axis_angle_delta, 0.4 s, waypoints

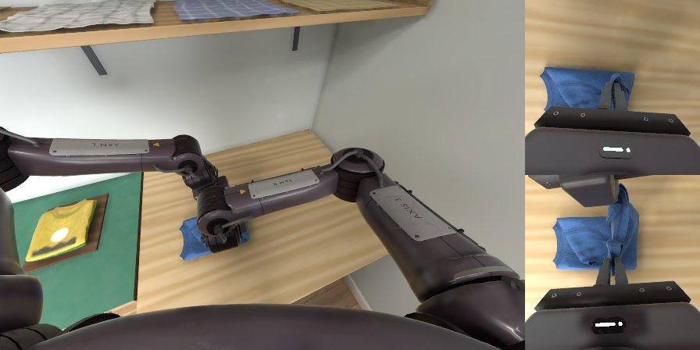R 370 118 930, 44 15 -88, 38 -92 3, 8. L 485 161 933, 26 -4 -96, 32 -94 12, 4. Base. Head 0 50. Camera 133 2 1489, 64 0 -77, 0 -100 0

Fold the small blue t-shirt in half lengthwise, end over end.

right position: -0.1 0.2 -0.1; rotation: 0.63 -0.64 0.44 0.2; gripper: 0.6
left position: 0.0 0.2 0.0; rotation: -0.76 -0.46 0.45 0.1; gripper: 0.6
base: 0.0 0.0 0.0
